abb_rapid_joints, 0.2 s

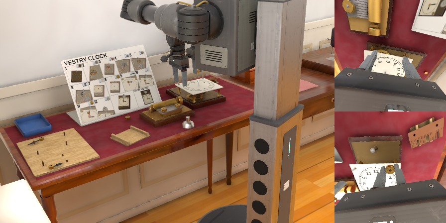R joints 102 32 -124 119 -61 -5 1, 444 -242 121, 1 0 -100, -15 -99 0, 24. L joints 94 -10 -110 95 -66 1 84, 414 -70 120, -1 -6 -100, 93 -36 1, 70. Torso joints 767. Base. Camera -760 1301 738, 62 -68 -39, -75 -66 -5
T_ROB_R: MoveAbsJ [101.6,32.0,-124.4,118.9,-60.7,-4.6,1.3], vmax, fine, tool0;
T_ROB_R: g_MoveTo 23.7;
T_ROB_L: MoveAbsJ [93.7,-9.8,-109.7,95.4,-66.0,1.3,84.1], vmax, fine, tool0;
T_ROB_L: g_MoveTo 70.0;
Set_torso [767.0];
Set_base [0.0,0.0,0.0];

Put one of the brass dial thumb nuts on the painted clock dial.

T_ROB_R: MoveAbsJ [101.7,33.8,-125.0,123.2,-61.4,-6.9,-4.3], vmax, fine, tool0;
T_ROB_R: g_MoveTo 0.4;
T_ROB_L: MoveAbsJ [93.8,-9.7,-109.6,95.5,-66.0,1.4,84.1], vmax, fine, tool0;
Set_torso [766.2];
